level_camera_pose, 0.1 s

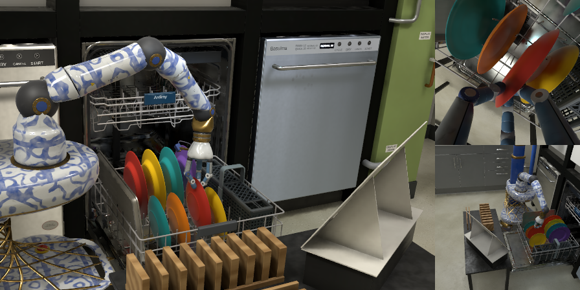R -15 814 1733, -3 97 -24, 86 14 49, 1, tips 0 -12 146, 6 4 146, -5 4 146. Base. Camera 1264, 2 36 93, 100 -6 0
R496703683497597476586514549001t500500500i500500500m500500500 B500500500

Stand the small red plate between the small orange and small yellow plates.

R497708684498597477586514549000t500512494i485491490m514491490
